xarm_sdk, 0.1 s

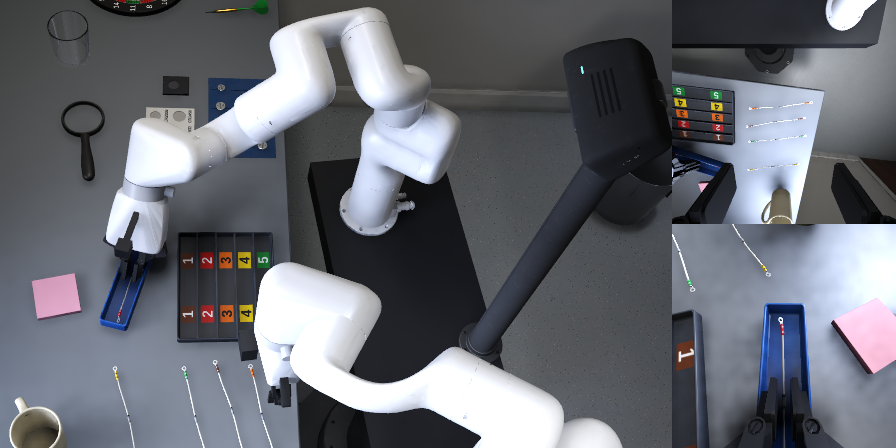R 561 -184 35, 22 53 -82, 92 -39 0, 13. L 369 130 271, 0 0 -100, 0 100 0, 89. Camera 553 624 1612, -21 -46 -86, -97 19 13
right.set_servo_cartesian([561.4, -184.2, 34.8, 179.9, -35.3, 67.3])
right.set_gripper_position(120)
left.set_servo_cartesian([369.5, 129.9, 270.9, 180.0, 0.0, 180.0])
left.set_gripper_position(850)

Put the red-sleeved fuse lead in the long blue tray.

right.set_servo_cartesian([561.3, -184.2, 37.4, 179.9, -35.3, 67.1])
